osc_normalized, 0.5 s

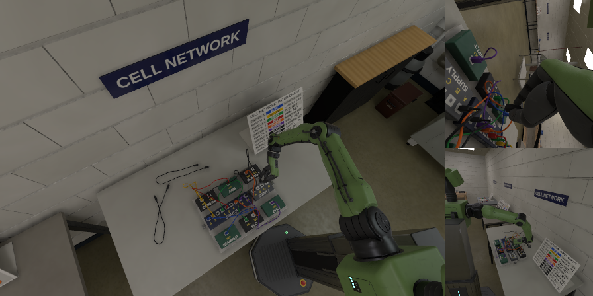R 207 -469 1036, 70 27 -66, -26 96 12, 2, tips 16 34 124, 16 57 126, 7 45 63, -10 43 57. Base. Camera 505 -210 2116, -11 -41 -91, -98 22 2

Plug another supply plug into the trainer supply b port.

[-0.021, 0.028, -0.146, -0.109, -0.050, -0.121, 1.00, 0.000, 0.000, 0.000, 0.000, 0.000, 0.000, 0.000, 0.000, 0.000, 0.000, 0.000, 0.000, 0.000, 0.000, 0.000]
